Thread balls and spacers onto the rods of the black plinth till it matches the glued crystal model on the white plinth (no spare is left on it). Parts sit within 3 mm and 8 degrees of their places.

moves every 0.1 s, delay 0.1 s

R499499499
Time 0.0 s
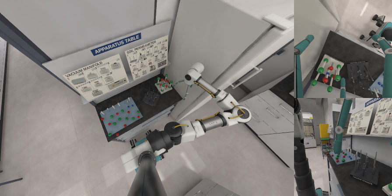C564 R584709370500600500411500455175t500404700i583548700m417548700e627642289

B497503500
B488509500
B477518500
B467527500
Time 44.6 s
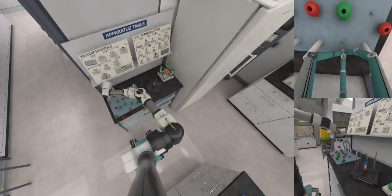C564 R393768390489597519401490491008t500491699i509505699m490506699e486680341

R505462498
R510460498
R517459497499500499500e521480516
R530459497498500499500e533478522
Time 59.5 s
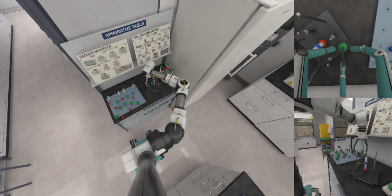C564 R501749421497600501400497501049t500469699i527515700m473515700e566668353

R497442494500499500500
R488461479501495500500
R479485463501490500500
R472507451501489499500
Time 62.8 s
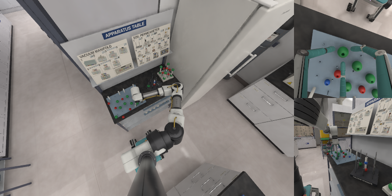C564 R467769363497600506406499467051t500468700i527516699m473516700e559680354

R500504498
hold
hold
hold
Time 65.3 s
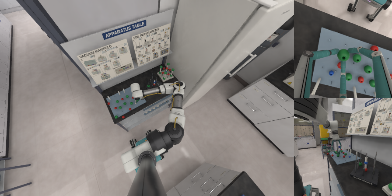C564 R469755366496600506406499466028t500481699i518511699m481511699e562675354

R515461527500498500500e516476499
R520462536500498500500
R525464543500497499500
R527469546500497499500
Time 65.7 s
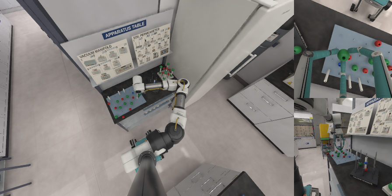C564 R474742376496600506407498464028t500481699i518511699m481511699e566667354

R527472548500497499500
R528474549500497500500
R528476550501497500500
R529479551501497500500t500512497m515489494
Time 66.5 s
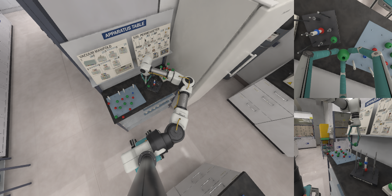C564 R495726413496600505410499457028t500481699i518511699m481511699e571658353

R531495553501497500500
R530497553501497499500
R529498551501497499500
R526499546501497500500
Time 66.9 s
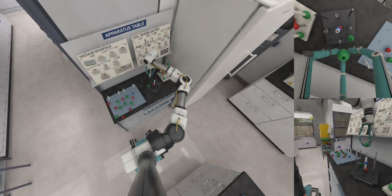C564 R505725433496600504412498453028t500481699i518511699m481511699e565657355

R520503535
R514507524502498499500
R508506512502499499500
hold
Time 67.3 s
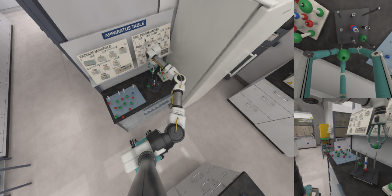C564 R513727446495600505413498450028t500481699i518511699m481511699e555658357

hold
hold
hold
hold
hold
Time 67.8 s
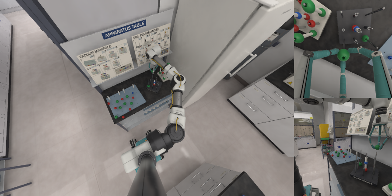C564 R513727446496600506413499450028t500481699i518511699m481511699e555658357

R499498497
hold
R499498497
R499498497
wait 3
R500498498499503501500
R501498497499505502500
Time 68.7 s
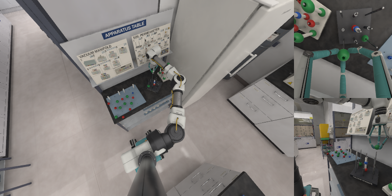C564 R513727446496600506413499450028t500481699i518511699m481511699e555658357

R501498497498506503500
R502499497499506503500
R501498498499505502500
hold
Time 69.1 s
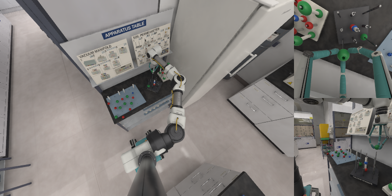C564 R513727446493600504410495456028t500481699i518511699m481511699e555658357

hold
hold
R500504497
R500510497t500511497m517490494e498503499
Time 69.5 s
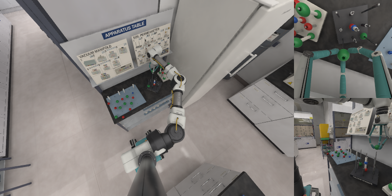C564 R513727446492600504409495459028t500481699i518511699m481511699e555658357

R500513497501500500500
R500512497
R500512497
R499514498
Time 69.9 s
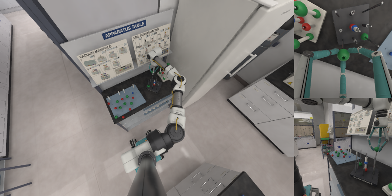C564 R513732446492600504409495458028t500481699i518511699m481511699e556660357

R499522498
R499531498
R500539497
R500543498
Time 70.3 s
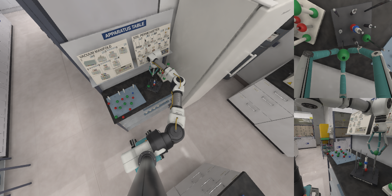C564 R513740446492600504409495458028t500481699i518511699m481511699e556663357

R499545498
R499545498e484520500
R500542497e484518501
R500537497
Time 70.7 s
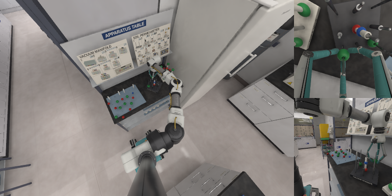C564 R513757446492600504409495459028t500481699i518511699m481511699e553671356

R500528497
R500518498m516489493
hold
R499502497
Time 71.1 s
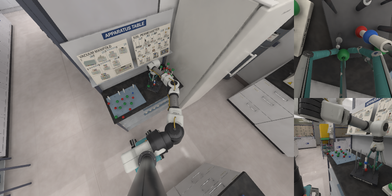C564 R513768445492600504409495459028t500481699i518511699m481511699e549675356

hold
hold
Rt500508498i490495497m511492496
Rt500506499i493496498m509494498
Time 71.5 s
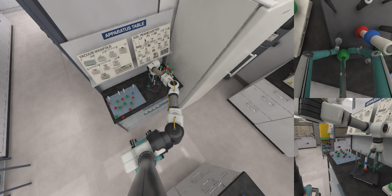C564 R513769446492600505409495459029t500481699i518511699m481510699e549676356

R500498498t500502499i497499499m503498499
R500497498t500499500i501500500m500501500
Ri501500500m499500500
R500495497t500498500i502501500m499500500
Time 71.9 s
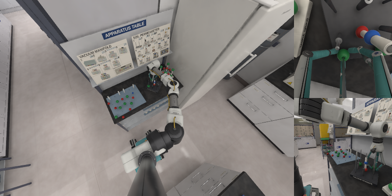C564 R513769446492600504409495458032t500480699i520511699m480512699e549676356

R500487497t500498500i502501500m498501500
R500476497t500493500i505503500m495503500
R499461498t500490500i507504500m493505500
R499451498t500492500i505503500m495503500
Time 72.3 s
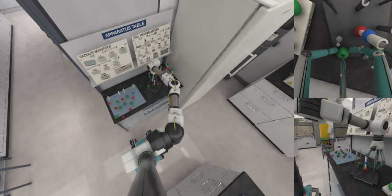C564 R513764445492600505409495458041t500474700i523513699m476513699e551674356

R500444498
R500441497e505475503
R500440497e503472503
R498441495
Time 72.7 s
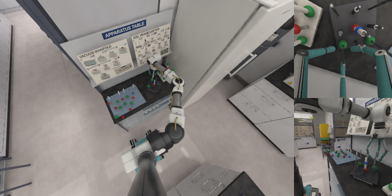C564 R513742446492600505409495458050t500468700i527516699m472516699e556664357

R494447485499501499500
R487454472498502498500
R476466460498503497500
R466477455498503497500
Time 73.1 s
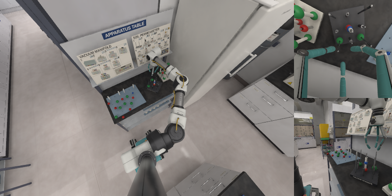C564 R509726438494600504408496461050t500468700i527516699m472516699e562657356

R456487455498502498500e499496501
R450492458498502498500e490497503
R446495460498502499500e482498506
R445496462498502499500e478500506
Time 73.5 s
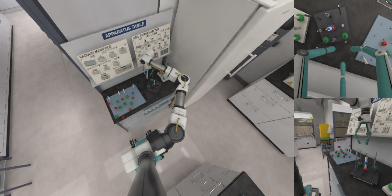C564 R495723425497600503407498463050t500468700i527516699m472516699e562656356

R445498465498501499500e474500506
R444500466499501499500
R444506466499501499500
R445511467499501499500
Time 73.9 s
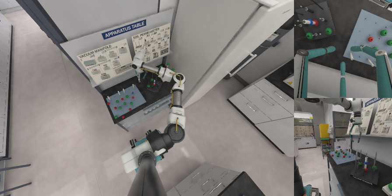C564 R476722412499600501406499465050t500468700i527516699m472516699e553655358

R448518468
R451524469499501500500
R456529471e472513501
R461530474
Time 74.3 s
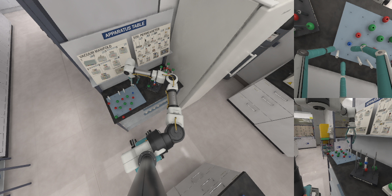C564 R458729401500600500406500466050t500468700i527516699m472516699e542659359

R465533476500500500500
R468535477
R471538478
R473539479
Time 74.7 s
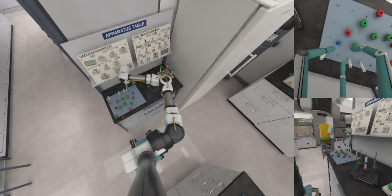C564 R446742393500600500406500466050t500468700i527516699m472516699e532665359

R475541481
R477540482
R482534485e484517495
R486526488e487512496
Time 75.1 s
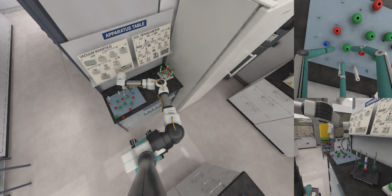C564 R437757387500600500406500466050t500468700i527516699m472516699e525673357

R492514493
hold
hold
hold
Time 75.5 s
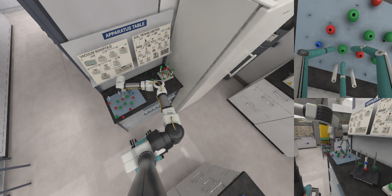C564 R435762385500600500406500466050t500468700i527516699m472516699e521676356

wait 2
R500499499
hold
R500499500
hold
R500499499
hold
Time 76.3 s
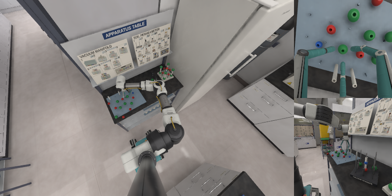C564 R435762385500600500406500466050t500468700i527516699m472516699e522676356

hold
R500504498
R500510498
R500517498
R500520498
R500519498
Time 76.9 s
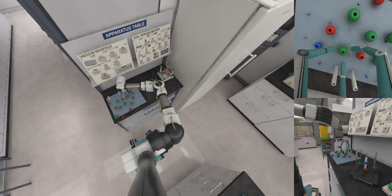C564 R435767385500600500406500466050t500468700i527516699m472516699e521679356

R500516498
R500509499
hold
hold
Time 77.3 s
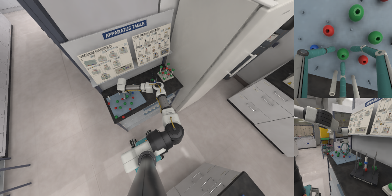C564 R435772385500600500406500466050t500468700i527516699m472516699e521681355

hold
Rt500503500i498499500m502499500
Rt500505500i496498500m504498500
Rt500505500m504498500
Rt500505500i496498500m504498500
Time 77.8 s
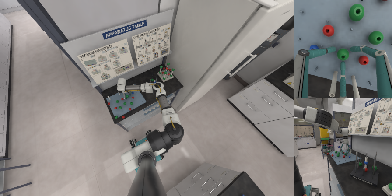C564 R435772385500600500406500466044t500472700i524514699m475514699e521681355

Rt500505500i496498500m504498500
Rt500505500i496498500m504498500
Rt500505500i497498500m504498500
Rt500505500i497498500m504498500
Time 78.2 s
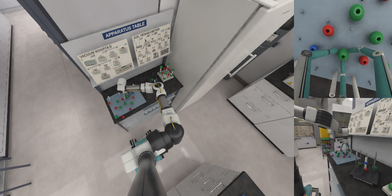C564 R435772385500600500406500466034t500478700i520512699m479512699e521681355

Rt500501500i501500500m504498500
R499499498t500504498i495497498m505497498
Rt500509496i489493496m510493496
Rt500510497i488493496
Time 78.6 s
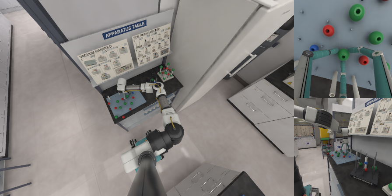C564 R435772385500600500406500466031t500479700i520512699m481511700e521681355

R500497498t500509498i489494497m510494497
R500489498
R500479499m511494496
R501469500500501500500m511493496
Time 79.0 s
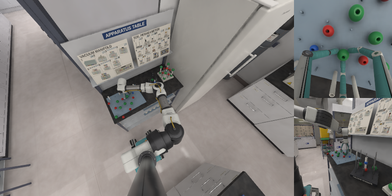C564 R435772385500600500406500466029t500480699i518511699m481511699e521681355

R504463501i489494497m512493496e506481506
R508461503500502500500t500509497
R514460505500503499500t500510497i488493496m512492496
R522458509500504500500
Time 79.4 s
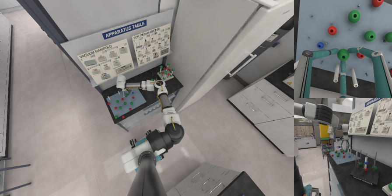C564 R437760386500600500406500467029t500480699i519511699m481511699e524675357

R531455513500506500500i487493496m513491496
R540457517500508500500
R545459520499509499500e535479503
R548464521499509499500t500510497i487492496m514491495e536482501
